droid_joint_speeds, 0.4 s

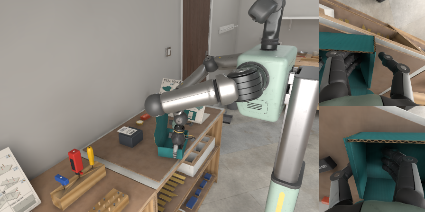R joints 81 10 -121 76 -60 -5 44, 535 -82 852, 5 -8 -100, -41 91 -9, 48, tips 0 -35 145, 23 31 146, 0 31 146, -23 34 146. L joints 73 23 -108 100 -69 -27 95, 445 96 865, 11 4 -99, -33 94 0, 41, tips 0 25 145, 23 -35 147, 0 -34 147, -23 -33 146. Torso joints 872. Base. Camera -132 1039 1654, 54 -74 -40, -82 -57 -3

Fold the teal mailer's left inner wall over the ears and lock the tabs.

[0.00, 0.00, 0.00, 0.00, 0.00, 0.00, 0.00, 0.62, 0.000, 0.000, 0.000, 0.000, 0.000, 0.000, 0.000, 0.000, 0.000, 0.000, 0.000, 0.000, 0.00, 0.00, 0.00, 0.01, 0.00, 0.00, 0.01, 0.74, 0.000, -0.013, 0.000, 0.000, 0.000, 0.000, 0.000, 0.000, 0.000, 0.000, 0.000, 0.000, 0.000, 0.000, 0.000, 0.000]
